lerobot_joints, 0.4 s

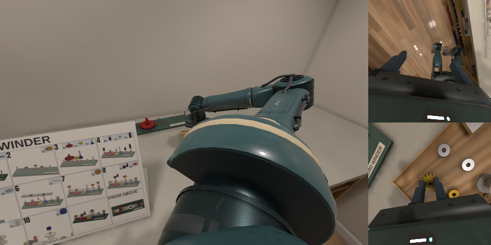R joints 76 113 -98 109 -112 66 89, 233 -626 36, 4 -32 -95, -100 -9 -1, 24. L joints -3 124 33 118 -46 96 -138, 306 294 338, 0 0 -100, 0 -100 0, 110. Torso joints 346. Base. Head -66 34. Camera 66 -81 493, 34 -75 -56, -91 -41 0
{"right_j1.pos": 75.8, "right_j2.pos": 113.1, "right_j3.pos": -97.9, "right_j4.pos": 109.5, "right_j5.pos": -111.7, "right_j6.pos": 66.2, "right_j7.pos": 88.9, "right_grip.pos": 21, "left_j1.pos": -2.5, "left_j2.pos": 123.7, "left_j3.pos": 33.1, "left_j4.pos": 118.3, "left_j5.pos": -46.4, "left_j6.pos": 96.0, "left_j7.pos": -138.3, "left_grip.pos": 100, "t1.pos": 346.4, "forward.pos": 0.0, "left.pos": 0.0, "turn_left.pos": 0.0, "pan.pos": -65.6, "tilt.pos": 34.2}

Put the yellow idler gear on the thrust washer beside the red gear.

{"right_j1.pos": 75.7, "right_j2.pos": 113.4, "right_j3.pos": -97.2, "right_j4.pos": 109.7, "right_j5.pos": -111.4, "right_j6.pos": 66.8, "right_j7.pos": 88.8, "right_grip.pos": 9, "left_j1.pos": -2.5, "left_j2.pos": 123.7, "left_j3.pos": 33.1, "left_j4.pos": 118.3, "left_j5.pos": -46.4, "left_j6.pos": 96.0, "left_j7.pos": -138.3, "left_grip.pos": 100, "t1.pos": 346.3, "forward.pos": 0.0, "left.pos": 0.0, "turn_left.pos": 0.0, "pan.pos": -65.5, "tilt.pos": 34.2}
